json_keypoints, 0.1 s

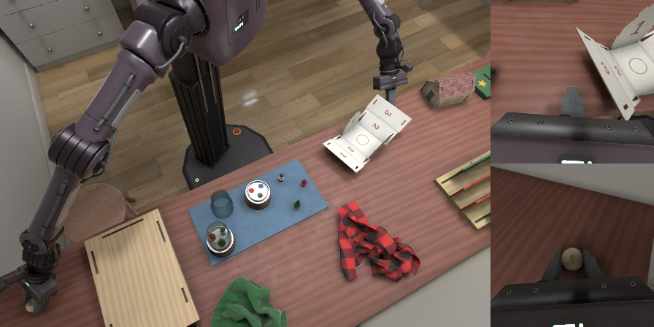R -2 -895 19, -1 -69 -72, -100 2 0, 37. L 567 324 30, 53 -42 -73, -62 -79 0, 0. Base. Camera 527 -564 970, -26 36 -89, 82 57 -1
{"right": {"points": [0.1, -811.9, 105.2, 26.7, -895.7, 18.7, -29.9, -894.5, 18.8]}, "left": {"points": [502.7, 374.1, 117.8, 560.5, 315.7, 29.7, 572.8, 331.4, 29.7]}, "base": [0.0, 0.0, 0.000]}

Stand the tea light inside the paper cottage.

{"right": {"points": [0.7, -811.0, 106.2, 26.0, -894.8, 19.8, -27.9, -893.7, 19.8]}, "left": {"points": [502.9, 373.6, 117.9, 560.6, 315.2, 29.8, 573.1, 331.0, 29.8]}, "base": [-0.1, -0.2, 0.000]}
